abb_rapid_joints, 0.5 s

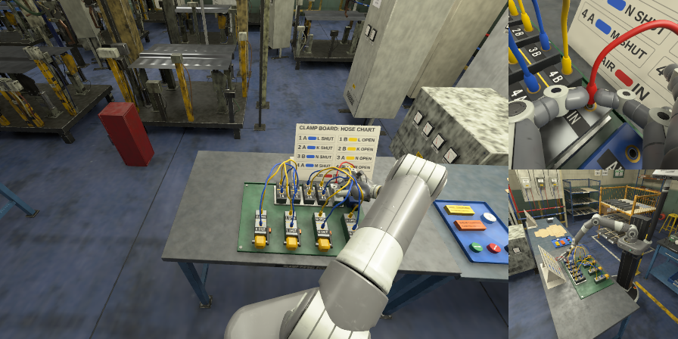R joints 54 70 -3 75 57 79 -79, 628 -411 88, 78 43 -46, 52 -85 9, 5, tips 0 -17 159, 30 95 176, 0 11 161, -30 106 172. Torso joints 893. Base. Head -13 45. Camera 20 139 905, 69 -16 -71, -22 -97 0
MoveAbsJ [54.2,70.0,-3.3,74.8,57.4,79.2,-79.3], vmax, fine, tool0;
g_MoveTo 5.1;
Set_thumb [0.0,-17.4,159.4];
Set_index [30.3,94.6,176.2];
Set_middle [0.0,11.0,161.4];
Set_ring [-30.3,105.5,171.9];
Set_torso [893.3];
Set_base [0.0,0.0,0.0];
Set_head [-12.9,45.2];

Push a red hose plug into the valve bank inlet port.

MoveAbsJ [54.5,70.8,-3.5,74.3,57.2,79.0,-79.4], vmax, fine, tool0;
g_MoveTo 0.0;
Set_thumb [0.0,-3.6,150.8];
Set_index [30.3,94.2,176.4];
Set_middle [0.0,-10.0,147.5];
Set_ring [-30.3,108.1,170.1];
Set_base [-0.2,0.0,-0.1];
